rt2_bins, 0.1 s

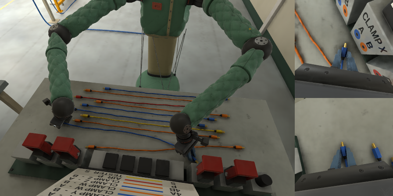R 938 -451 20, -6 -50 -87, -99 11 0, 17. L 1013 230 21, 30 40 -87, 80 -59 0, 17. Base. Camera 1254 53 764, -59 -8 -81, -15 99 1

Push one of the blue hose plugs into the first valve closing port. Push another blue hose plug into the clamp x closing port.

0 129 133 136 128 128 133 255 126 128 136 128 128 124 253 128 128 128
